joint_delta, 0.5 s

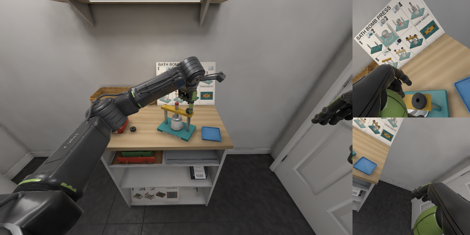R joints 119 61 -73 121 -88 101 -120, 390 -233 303, 0 0 -100, 100 0 0, 96, tips 15 -12 123, 21 106 124, 4 106 125, -13 107 122, -28 104 102. L joints 88 22 -67 81 48 -98 65, 615 122 178, 1 0 -100, -95 -32 -1, 43, tips 15 -7 124, 15 -87 126, 6 -44 74, -10 -40 66, -21 -39 60. Torso joints 362. Camera 106 25 495, 76 24 -60, 30 -95 0

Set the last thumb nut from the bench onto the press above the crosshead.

R500499500500500500501500 L511614532570541482454499t500500500i500500500m499500500r500500499l500500500
